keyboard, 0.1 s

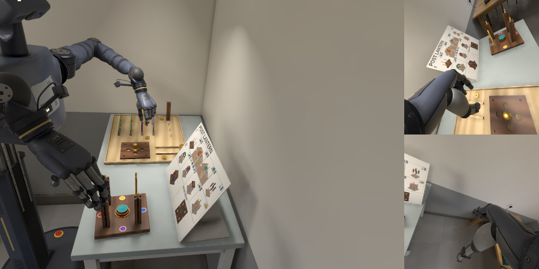R -211 400 418, 0 100 0, 96 0 -27, 96, tips 15 -12 123, 21 106 124, 4 106 125, -13 107 122, -28 104 102. L -214 611 1135, 0 100 0, -63 0 78, 23, tips 15 -21 124, 15 -73 125, 6 -43 74, -10 -40 66, -22 -40 59. Base. Camera 817, 6 50 86, 99 -11 0

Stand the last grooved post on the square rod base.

L> d5 w23 q4 x1
